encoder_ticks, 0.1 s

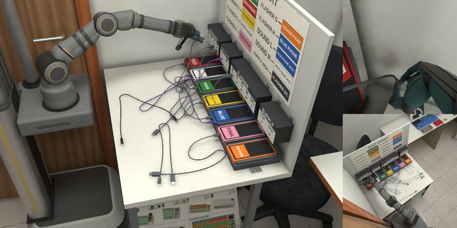R joints -23 57 -22 56 -92 -39 33, 721 221 924, 76 3 -64, 1 100 5, 6, tips 15 26 90, 15 50 91, 6 38 53. Torso joints 487. Base. Camera 253 -1234 1760, 16 74 -65, 97 -22 -1
1791,2695,1800,2687,1001,1606,2422,6,15,26,90,15,50,91,6,38,53,487,0,0,2048

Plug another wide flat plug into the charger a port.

1799,2737,1778,2606,965,1582,2514,0,16,32,87,16,45,87,6,38,53,487,0,0,2048
